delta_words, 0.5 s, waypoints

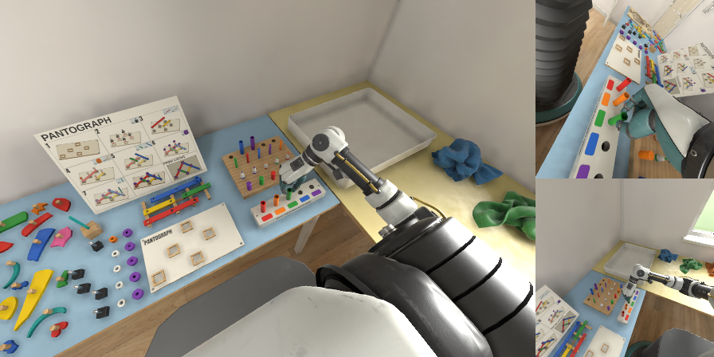R 82 613 380, -3 100 -2, -95 -3 -31, 4, tips 16 34 124, 16 62 126, 6 44 67, -10 42 59, -22 41 53. Base. Head -29 54. Camera 702, 1 82 57, 100 -1 0

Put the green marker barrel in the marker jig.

R up 9 away 1 cw 1 open 5t500495500i500504500m500500501r500500501l500500501 E500500
